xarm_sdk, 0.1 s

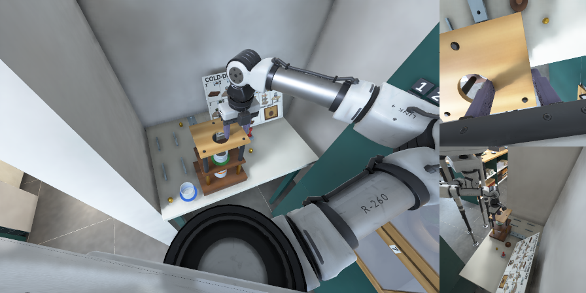R 626 19 1011, 1 1 -100, 51 -86 0, 57. Base. Head 9 54. Camera 242 12 1449, 58 10 -81, 16 -99 0
arm.set_servo_cartesian([625.5, 19.2, 1011.0, -179.9, -0.4, 30.6])
arm.set_gripper_position(437)
base.move(0.0, 0.0, 0.0)
head.move(9.3, 53.9)

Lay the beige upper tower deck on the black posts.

arm.set_servo_cartesian([625.5, 19.2, 1005.0, -179.8, -0.5, 30.6])
arm.set_gripper_position(359)
base.move(-0.1, 0.0, 0.0)
